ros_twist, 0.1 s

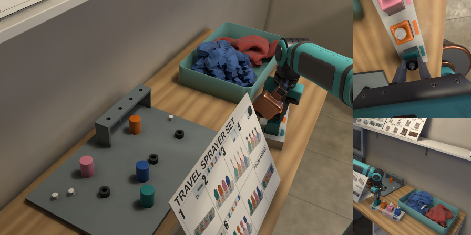R 415 -326 103, 0 0 -100, -95 -30 0, 28. Base. Camera 78 595 824, 48 -61 -63, -75 -65 5

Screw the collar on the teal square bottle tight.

twist: {linear: {x: 0.000, y: 0.000, z: 0.000}, angular: {x: 0.00, y: 0.02, z: -2.11}}
gripper: {position: 0.021}
cmd_vel: {linear: {x: 0.000, y: 0.000}, angular: {z: 0.00}}
